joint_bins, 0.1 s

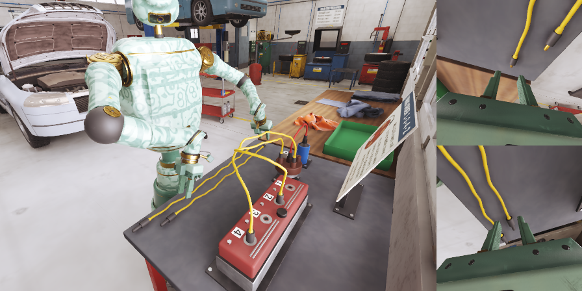R joints 77 33 -114 114 93 -106 40, 339 -204 85, 3 -35 -94, 99 -10 7, 34. L joints 27 64 -56 113 73 -113 -3, 338 422 75, 3 44 -90, -100 -3 -5, 34. Torso joints 415. Base. Camera 819 -580 588, -57 68 -46, 78 63 -2

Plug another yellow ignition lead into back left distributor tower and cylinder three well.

127 129 123 124 129 124 124 79 127 127 126 127 126 128 126 80 128 128 128 128
